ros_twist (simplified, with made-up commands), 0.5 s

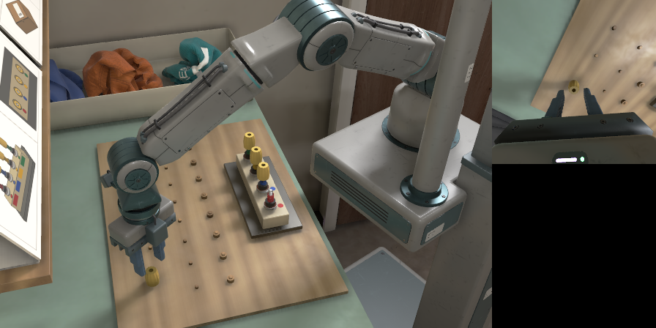R 129 639 67, -1 -1 -100, 25 -97 1, 37. Base. Camera -543 916 867, 63 -46 -63, -59 -81 0

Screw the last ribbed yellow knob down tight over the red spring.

twist: {linear: {x: 0.000, y: 0.001, z: -0.027}, angular: {x: -0.01, y: 0.00, z: 0.05}}
gripper: {position: 0.037}
cmd_vel: {linear: {x: 0.000, y: 0.000}, angular: {z: 0.000}}
